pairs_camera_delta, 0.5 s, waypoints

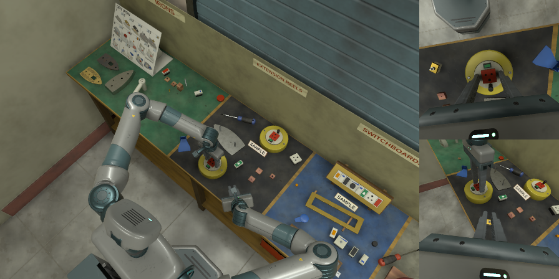R 106 230 1606, -8 -27 96, 98 -17 4, 12. L 14 112 1758, 6 48 88, -74 -57 36, 58. Camera 1657, -6 -48 -88

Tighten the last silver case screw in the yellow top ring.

R: rotation rx=+0.1 ry=+0.0 rz=+0.0 | L: position x=-1 y=-7 z=-14 rotation rx=+0.0 ry=+0.1 rz=-0.1 grip=+1
